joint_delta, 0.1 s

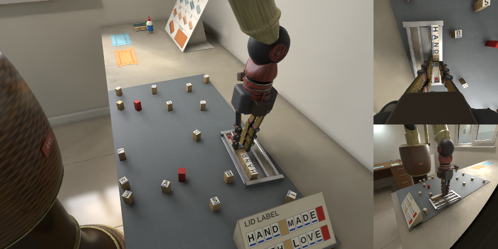R joints -1 52 31 65 0 36 90, 675 10 63, -7 0 -100, -100 -2 7, 17. Torso joints 416. Camera 443 -407 522, 14 75 -65, 98 -20 -2

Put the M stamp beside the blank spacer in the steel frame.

R501488511512500471499496
